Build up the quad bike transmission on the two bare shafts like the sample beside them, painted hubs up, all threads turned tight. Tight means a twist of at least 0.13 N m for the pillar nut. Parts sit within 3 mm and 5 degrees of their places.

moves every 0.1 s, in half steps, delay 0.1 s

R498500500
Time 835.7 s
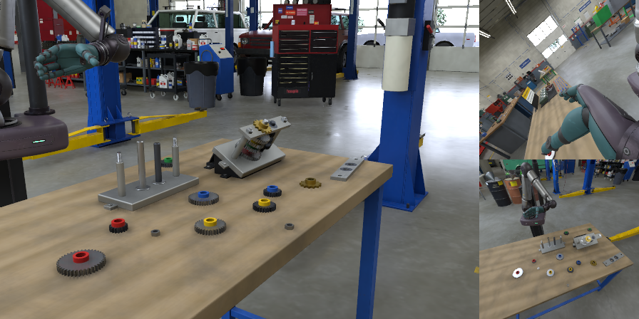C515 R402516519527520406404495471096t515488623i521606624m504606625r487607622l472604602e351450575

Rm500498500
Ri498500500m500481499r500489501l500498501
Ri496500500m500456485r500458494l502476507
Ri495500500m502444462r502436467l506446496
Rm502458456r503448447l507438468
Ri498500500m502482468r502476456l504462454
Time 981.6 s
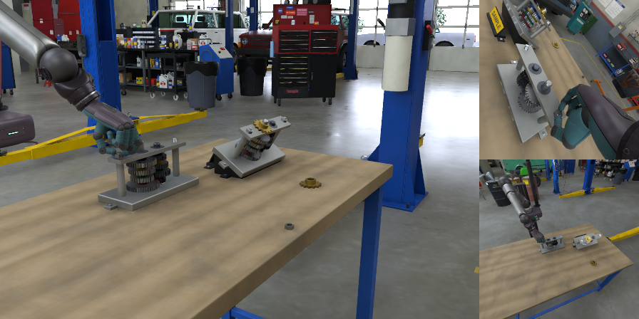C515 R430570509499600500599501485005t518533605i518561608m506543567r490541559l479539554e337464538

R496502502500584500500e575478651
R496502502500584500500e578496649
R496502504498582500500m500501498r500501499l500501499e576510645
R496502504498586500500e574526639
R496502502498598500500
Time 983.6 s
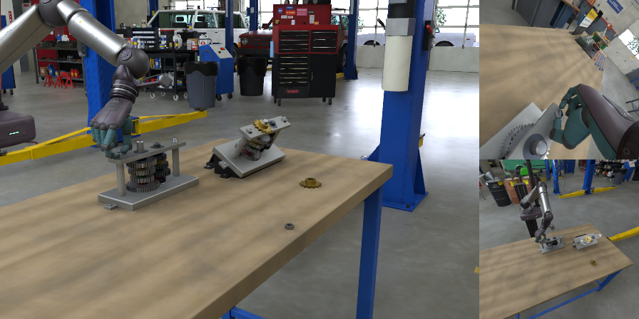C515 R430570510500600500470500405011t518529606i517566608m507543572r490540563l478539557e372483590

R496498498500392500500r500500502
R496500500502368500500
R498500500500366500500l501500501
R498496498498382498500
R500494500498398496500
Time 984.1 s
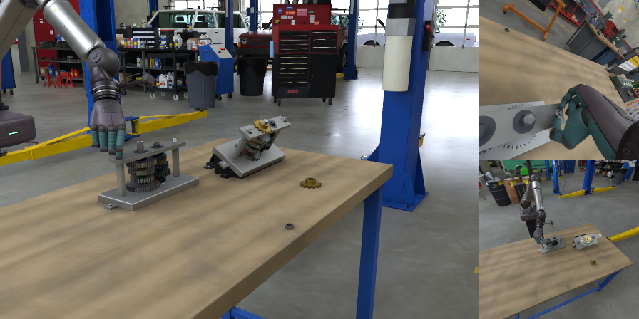C515 R429571509498600501547502412012t518529607i517566608m507544574r490540566l479539559e357466575

R500494500500410496500i500499500l500500501e420468357
R500494500500414498500
R500494498500416498500e422502353
R500494496500418498500
R500494498500412498500e428534353
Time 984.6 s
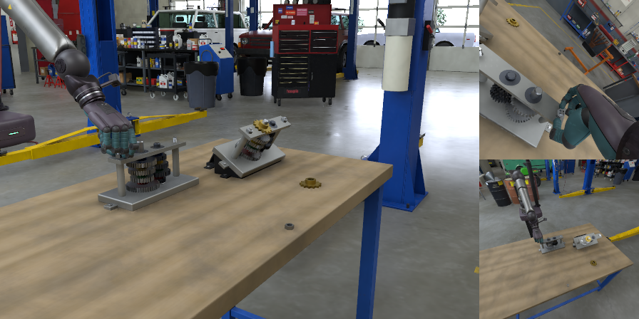C515 R430571510498600500591502459011t518529607i518565608m507544574r490540566l479539560e341463545

R500494498502400498500
R500494498502384498500
R500492496502372496500
R498492496504364496500
R498494498504360498500e534622413
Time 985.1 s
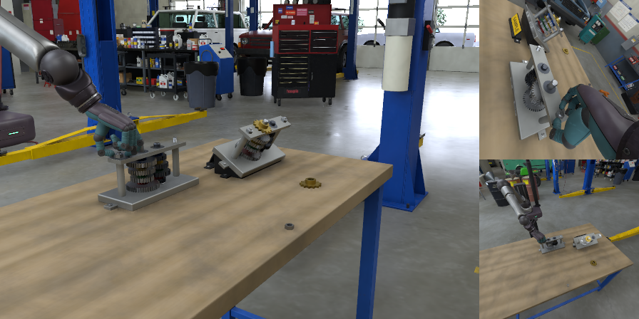C515 R431571510498600499593502536011t518529607i518565608m507544574r490540566l479539560e332479516

R496498498504364498500t500505500i501495500
R496500500502390500500
R496500500502426500500i501495500
R496498500502468502500t500498499i500499499
R496500500502508502500t500502498i500495497m500500499r500500499l500500499
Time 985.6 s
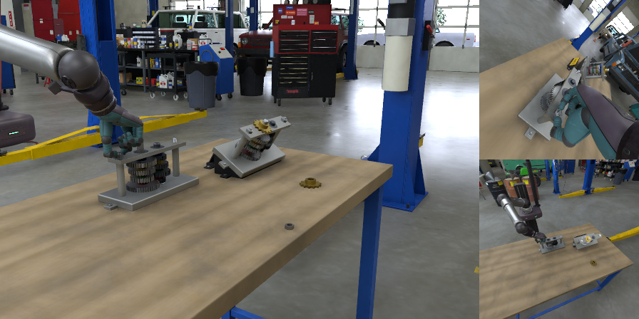C515 R431570510500600499539500592006t518532607i518562609m507544574r490540566l479539560e342496509

R496500500502558500500t500505496i501492495m500500497r500500497l500500497
R496500498500602500500t501508496i502491495l501500497
R494498497500628500500m500500497r500500497
R494500499500640498500t501508497i502490496m500500497r500500497l501501498
R494500501500644498500m500500497l500500498
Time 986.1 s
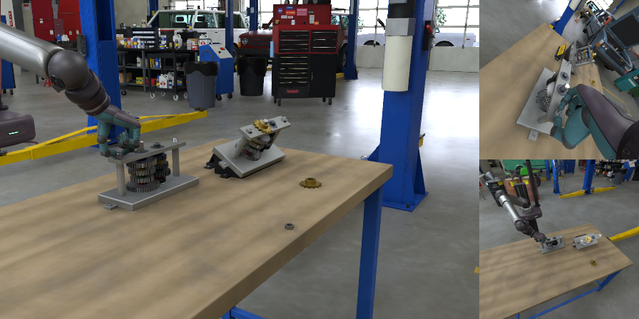C515 R431570509499600500581501558006t518532606i519561608m507544570r491540562l479539557e332481514

R492502501500640498500t500508497m500500497r500500497l500500498
R494502501500622498500i501490495m500500497r500500497l500500498
R494500501500604498500
R494500501500592498500m500500497r499501498l500501498e571460653
R496500502500586498500e573478651
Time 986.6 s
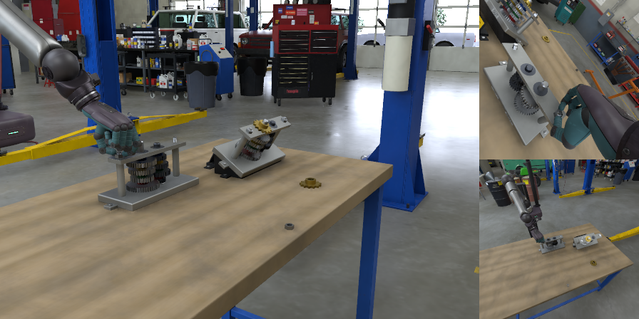C515 R430570509499600501596501473005t518532606i518561608m507544566r491540559l479540553e341463544

R496500504498584498500e576496649
R496500504498582500500m500501498r500501499l500501498
R496500504498586500500e574526639
R496502502500598500500
R498500502498612500500r500501499
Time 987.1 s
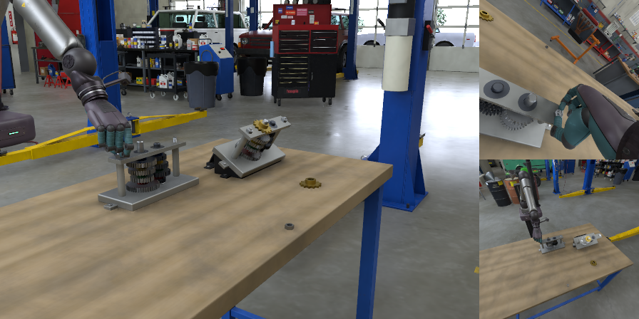C515 R430570509499600501563501422006t518533606i518561608m507545563r490541557l478541551e355465573

R498500504498626500500
R498500504498634502500t500506498i502491496
R500500504498616500500t500503499i501496498
R500500504498586500500t500499500i500501500r500499501
R500500502498552500500t500497501i499503500
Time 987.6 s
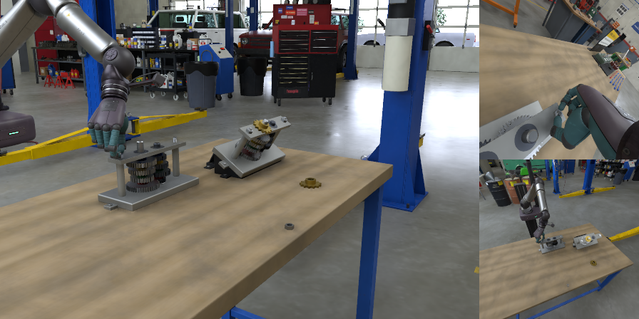C515 R429570510500600501482501402006t518532606i518561608m507545563r490542556l478542551e371481589

Rt500496500i499504500
hold
Rm500499503r500500502l500499501
Rm500499507r500499504l500499503
Ri500500499m500498507l501497504
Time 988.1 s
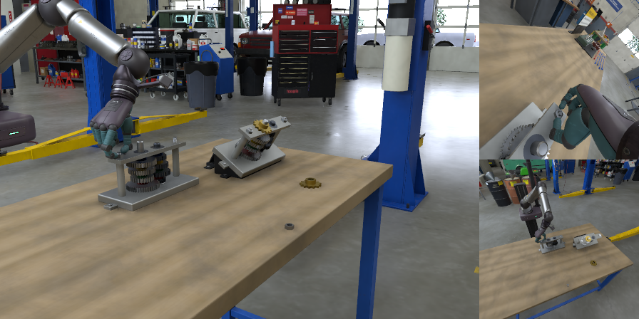C515 R430570510500600500466500406012t518529606i517565608m507544564r490541558l478541551e373484589

R496500500500496500500m500499507r500500506l501499506
R496500500500488500500t500500501m500500505l500500504
R496498500500468500500l500500503
R498498498500430500500r500500502l500500502
R498498498500394500500
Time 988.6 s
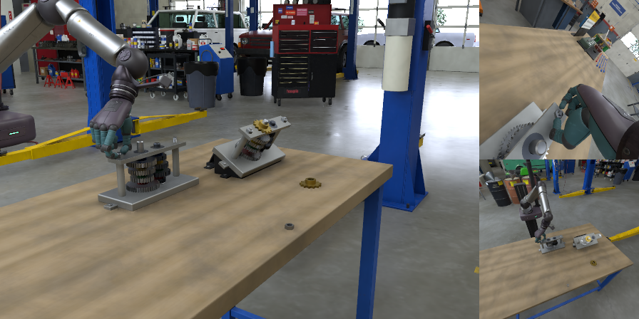C515 R430571510500600500477500403011t518528607i517565608m507543573r490541565l478539558e370480589

R496498498500372500500m500500501l500500502
R496498498500372498500
R498496500500384498500
R500496500498398498500
R500494500498408498500e423466363
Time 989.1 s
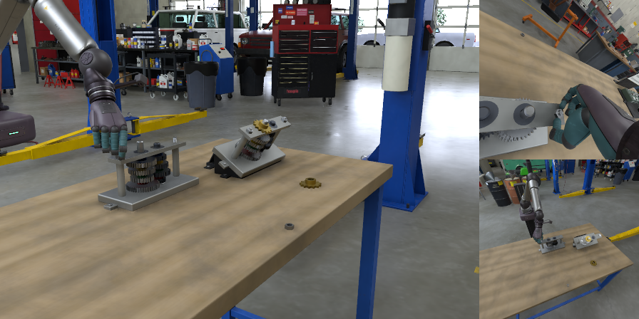C515 R429571509498600501558502419011t518528607i518565607m507543574r490540566l478539560e354464570

R500494498498414496500e424482359
R498494498500418498500
R500494496500418498500e424514355
R500494498500412498500
R500494498502404498500
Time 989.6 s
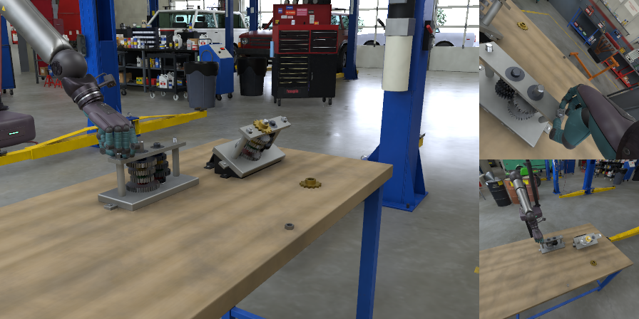C515 R430571510498600499595502468011t518528607i518565607m507543574r490540566l478539560e339464541

R500494498502396498500e437572348
R500492496504384498500
R500492498504372496500
R498494498504366498500
R498496498502362498500
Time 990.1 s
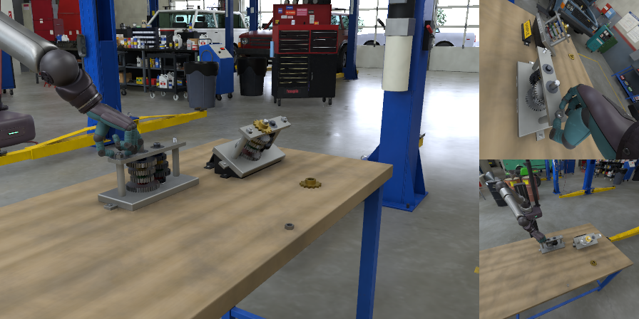C515 R431571510499600499588501547011t518528607i517565607m507543574r490540566l478539560e332482513

R496498500502362500500
R496500502502368500500
R496500502504394502500
R496500502502426502500
R494500501502458502500
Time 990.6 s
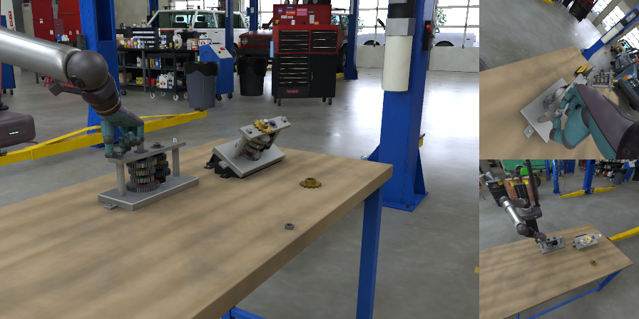C515 R431570510501600499517500599011t518528607i517565607m507543574r490540566l478539560e349502510

hold
hold
Rt500505500i501495501
hold
Ri501495500
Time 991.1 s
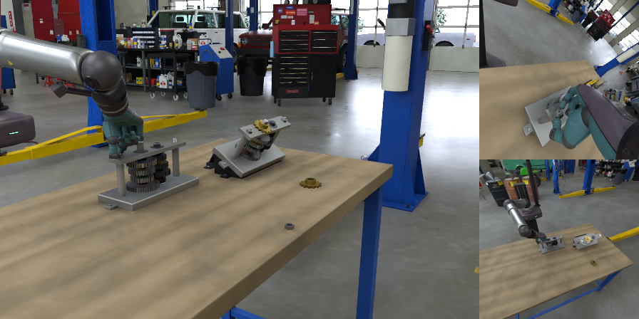C515 R430570510500600500504500600008t518531607i518563608m507543574r490540566l478539560e351504511

Ri500500499
Rt500500498i500496498l501500499
Rt501507495i502489494m500500497r500500498l501500498
Rt501514492i503483491r500500497l501500497
Rt502516492i504483490m500500497
R498498498500502500500t501517491i503482489m500500497r500500497l501500497
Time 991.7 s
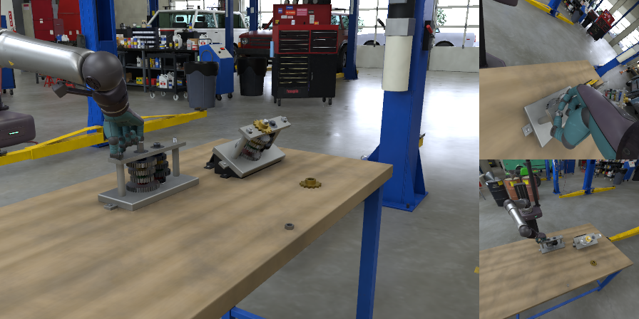C515 R431570510500600500504500600004t518533606i519560608m507543571r490540563l479539557e351504511

R498498498500510500500m500500497r500500497
R498500498500526500500i504481488m500500497l500500498
R498500498500562500500m500500497r500500497l500500498
R498500498500598500500
R498500496500622498500m500500497r500501497l500501498
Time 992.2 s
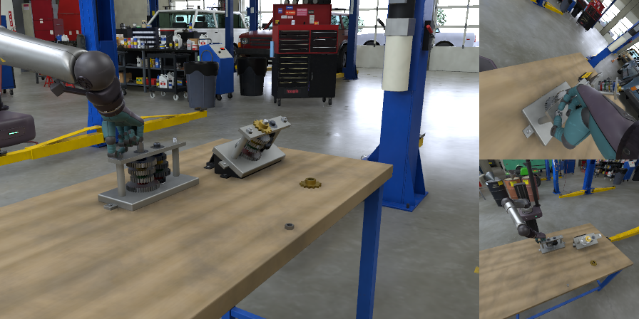C515 R431570510499600500533500594004t518533606i519560608m507543567r491540559l479539554e344497509

R496500496500632498500
R496500496500636498500
R496500498500638498500m500501498r499501499l500501498
R494502497500636498500
R494502499500632498500
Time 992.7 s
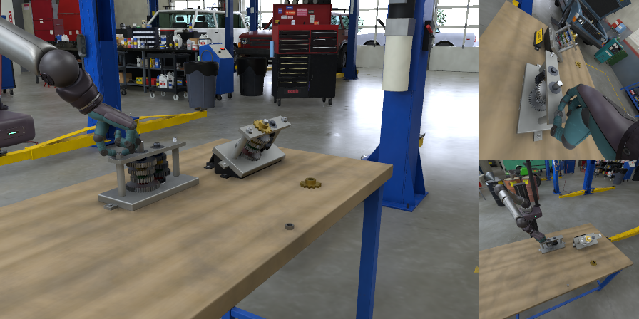C515 R431570510499600500597501526005t518533606i519560608m507544564r490542557l479541551e331474520

R494502499500616498500m500501499r500501499l500501499
R494502499500600498500
R494502497500588500500e573464651
R494502497500584500500e576484649
R494502497500584500500e576500647
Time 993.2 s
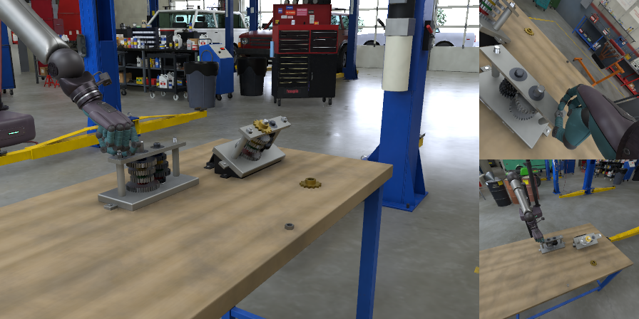C515 R430570510500600501588501453005t514533606i519561608m507545563r490542556l478542550e344462551

R494502497498584500500e574514641
R492504497498590502500t506518490r500501500
R492502499498602502500
R492502499498606502500
R494502499498590502500
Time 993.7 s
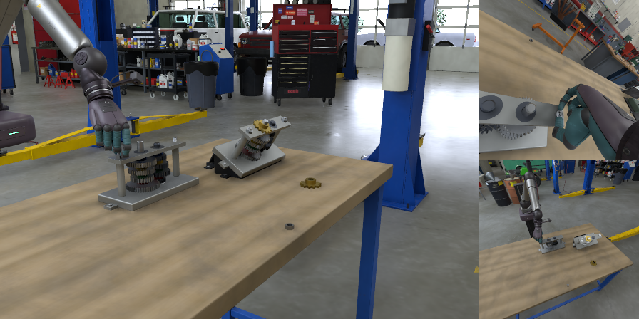C515 R430570510501600501540501408006t514533606i519561609m507545563r490543556l478542550e359468580

R492502499498566502500
hold
hold
hold
hold
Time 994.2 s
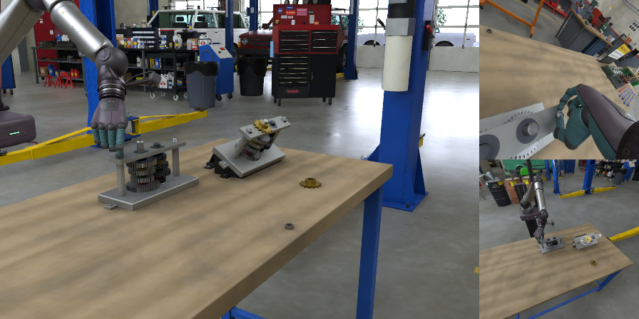C515 R431570510501600500513500401006t512533606i519561609m507545563r490543556l478542550e365473587

Rt508516492i502483489
Rt504507497i500492496
Rt500499500i500501500
Rt500497500i500503500
Rt499495500i500505500
R496502502t501492500i499509499m500499504r500498503l500499503
Rt503496500i499506499m500498507r500497504
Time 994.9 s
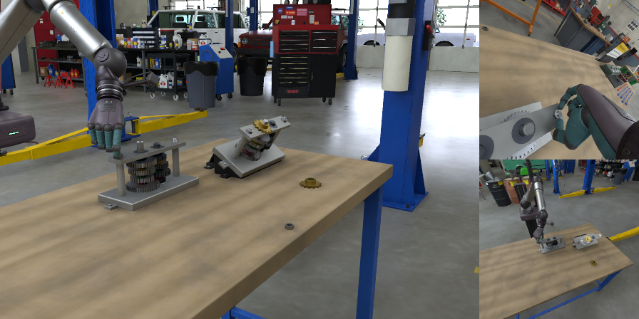C515 R429570509500600500512500401013t512527607i519566609m507545563r490543557l478542551e365474587

Rt504498500i499503499m500498507r500498507l501498506
Ri499499499m500500507l500499503
R498486500r500500504
R498466500t501500500i499499500m500500503l501499503
R496440500500502500500r500500502
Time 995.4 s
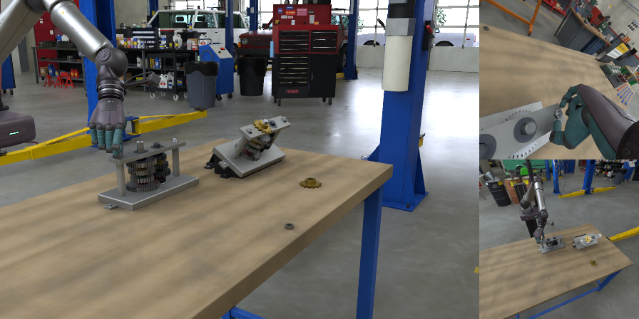C515 R430569510500600500513500401016t516525607i518568608m507544573r490540564l478540556e364473587

R496418500m500500501r500500502
R496404500l500500502
R496398498
R496408498
R496426498
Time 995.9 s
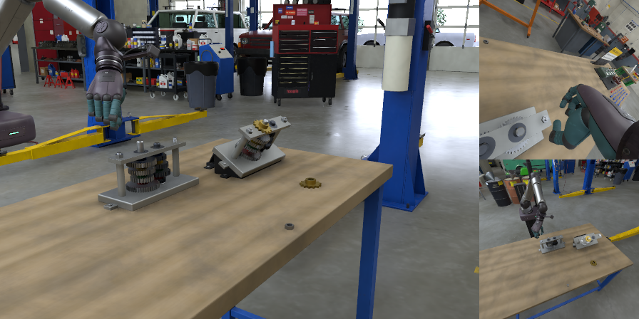C515 R430550510500600500512500401016t517525607i517568608m507544574r490540566l479539560e357466587

R498452500
hold
hold
R496498500
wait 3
R507500487500500496500
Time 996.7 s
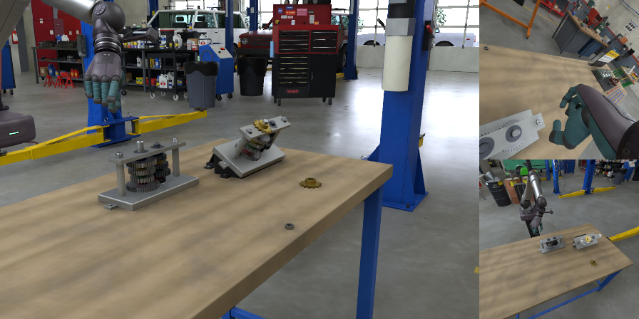C515 R430544510500600500512500401016t517525607i517568608m507544574r490540566l479539560e355465586

R521506470501500494500
R539522447501502488500
R552540432502502482500
R559556421502504478500
R561564417502504474500
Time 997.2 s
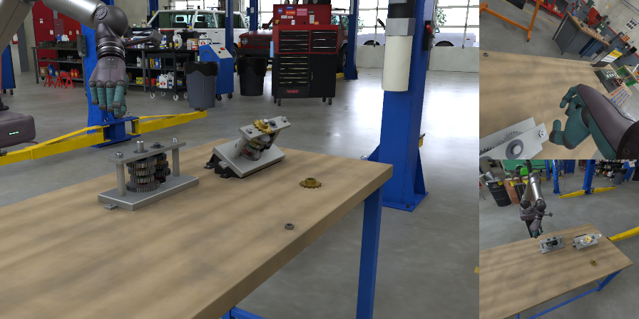C515 R437549501507600501511500401016t517525607i517568608m507544574r490540566l479539560e362471579

R561570415502504472500
R561572417501504470500
R561574417501504470500
R563576419501504468500
R561576419503504468500
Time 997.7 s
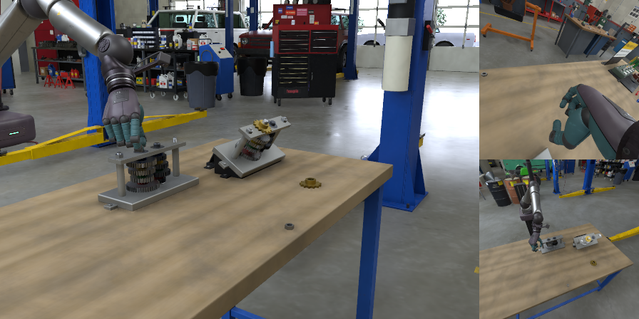C515 R452564484526597501508499400016t517525607i517568608m507544574r490540566l479539560e373484565

R561576419503504470500
R561578419501504470500
R561578419500506472500
R559578423500504472500
R556574427502504474500
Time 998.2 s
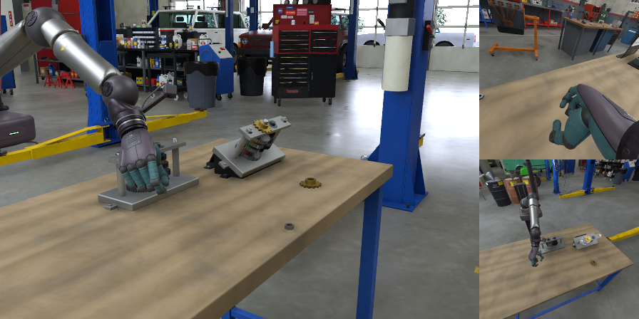C515 R466580467545589502504500400016t517525607i517568608m507544574r490540566l479539560e380504549

R545564438502504478500
R536548453501502484500
R520528474
hold
hold
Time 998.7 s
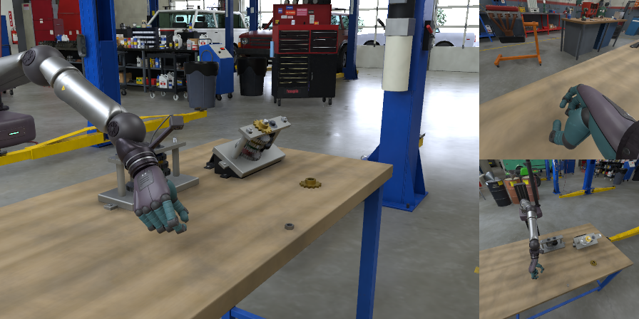C515 R475592456555583502503501400016t517525607i517568608m507544574r490540566l479539560e380521538

R498498500
hold
hold
B502503500
B508511500
B516522500
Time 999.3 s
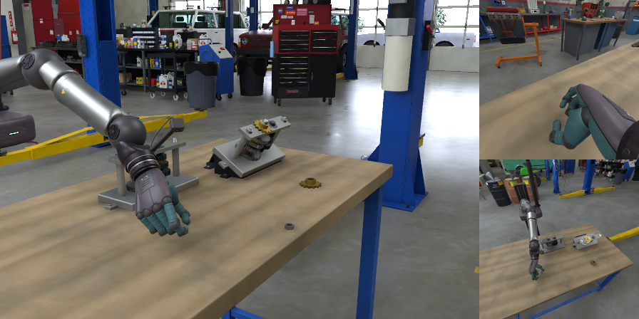C515 R476592456556583502503500400016t517525607i517568608m507544574r490540566l479539560e382522539

B524532501
B530540501
B534546501
B535549500
B535549500
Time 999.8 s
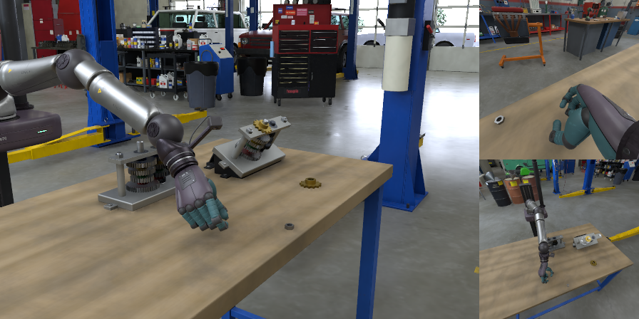C515 R500592465556583502503501400016t517525607i517568608m507544574r490540566l479539560e408522548

B533546501
B530540501
B524532500
B516522500
B508511500
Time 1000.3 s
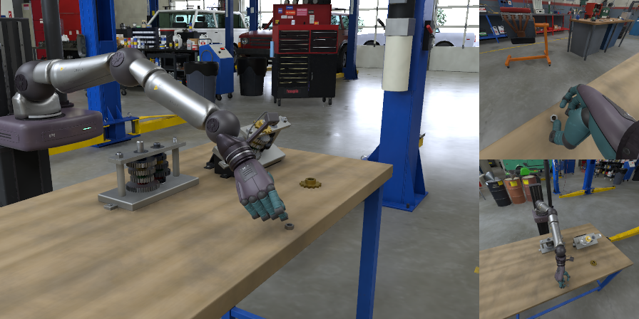C515 R526592475555583502503500400016t517525607i517568608m507544574r490540566l479539560e431521557

hold
hold
hold
hold
hold
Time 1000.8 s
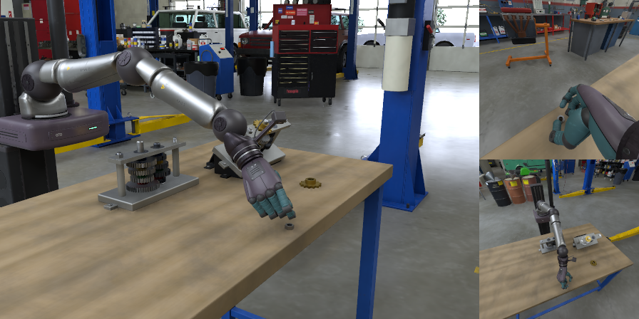C515 R527592475556583502503500400016t517525607i517568608m507544574r490540566l479539560e432521557

hold
hold
R492514497
R491530493
R491540493
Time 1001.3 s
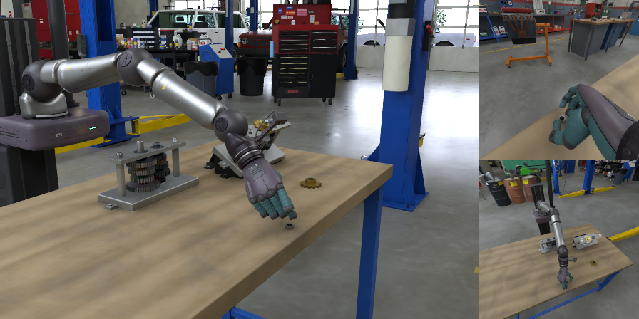C515 R527593475556583502503500400016t517525607i517568608m507544574r490540566l479539560e432523557

R492536495t501505500i501495500
R496524500
Ri501495500
Rt500502500i500495500
Ri500495500
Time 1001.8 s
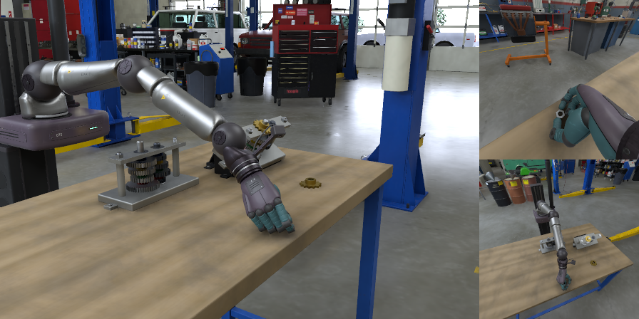C515 R527599474556583502503500400008t518530607i518563608m507544574r490540566l479539560e432526556

Rt500502500i501495500
Rt500500499i500499499
Rt500502498i500497498m500500499r500500499l500500499
Rt501505497i501495496m500500497r500500497l500500497
Rt501507497i502493496l501500497
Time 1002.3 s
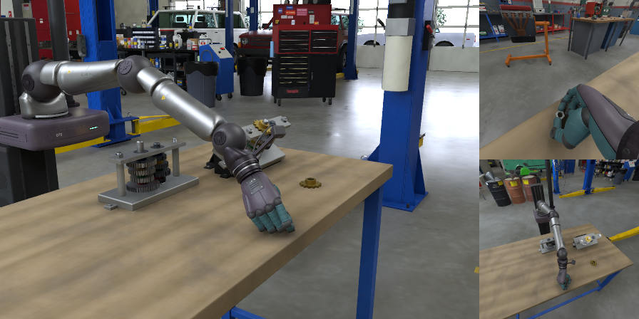C515 R527599474556583502503500400006t518531606i518559608m507544573r490540565l479539559e432526556

Rm500500497r500500497
Rt500508497i501490496m500500497r500500497l501501497
Rm500500497
R496498500m500500497r500500497
Rt500508496m500500497r500500497l500500498
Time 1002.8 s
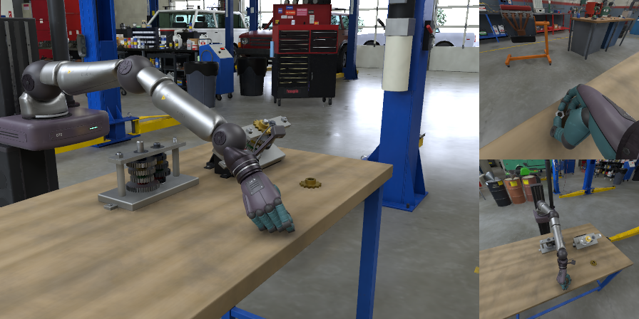C515 R527599474556583502503500400005t518532607i518559609m507544568r490540561l479540555e432526556

hold
Rm500500497r500501497l500500498
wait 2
R496492502m500501498r499501499l500501499
R494482503
R487472511
